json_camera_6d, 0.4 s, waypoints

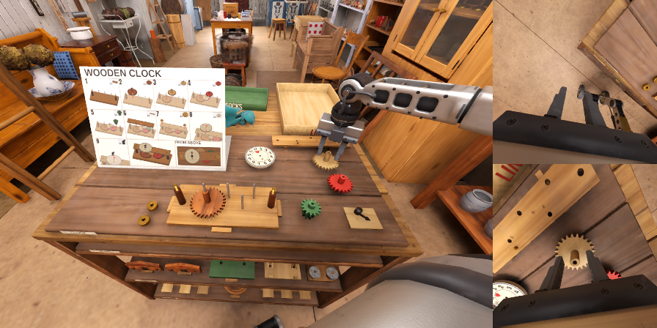R 261 -33 597, 0 71 70, 89 33 -33, 42. L -505 118 276, 0 71 71, 91 -30 30, 32. Base. Head -23 45. Camera 466, 0 -71 -71
{"right": {"position": [0.261, -0.033, 0.597], "rotation": [0.462, -0.623, 0.631, 0.887, 0.326, -0.327], "gripper": 0.042}, "left": {"position": [-0.505, 0.118, 0.276], "rotation": [-0.422, -0.640, 0.642, 0.906, -0.301, 0.297], "gripper": 0.032}, "base": [0.000, 0.000, 0.000], "head": [-0.397, 0.785]}

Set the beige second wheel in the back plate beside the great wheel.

{"right": {"position": [0.261, -0.029, 0.601], "rotation": [0.459, -0.625, 0.631, 0.888, 0.325, -0.324], "gripper": 0.042}, "left": {"position": [-0.505, 0.118, 0.276], "rotation": [-0.422, -0.640, 0.642, 0.906, -0.301, 0.297], "gripper": 0.032}, "base": [0.000, 0.000, 0.000], "head": [-0.394, 0.785]}
